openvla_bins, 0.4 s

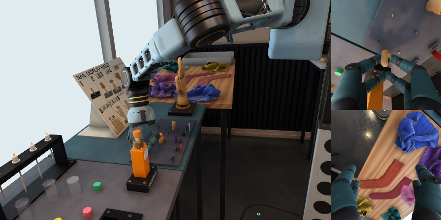R 306 -390 1384, 7 93 36, -96 16 -24, 112, tips 19 -66 131, 19 66 131, -19 66 131, -19 -66 131. L -61 118 762, 13 98 11, 96 -15 22, 11, tips 19 13 130, 19 -14 131, -19 -5 127, -19 4 127. Base. Camera 1275, -7 -93 -36

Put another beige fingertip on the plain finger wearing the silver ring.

128 128 128 128 128 128 255 128 128 128 128 128 128 128 128 128 128 128 128 142 67 164 128 145 136 1 128 128 128 128 128 128 128 128 128 128 128 128 128 128 128
